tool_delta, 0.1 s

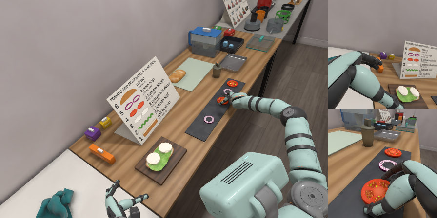R 276 869 954, -52 77 39, 58 -2 81, 41, tips 14 2 104, 13 74 105, 5 37 60. L -147 578 278, 42 49 77, 89 -6 -45, 81, tips 13 10 103, 18 -89 104, 3 -89 105. Base. Camera 887, -6 69 72, 100 9 0

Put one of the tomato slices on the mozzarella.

R487500490500500500485t499503500i500497500m500500500 L500501500 B500500500
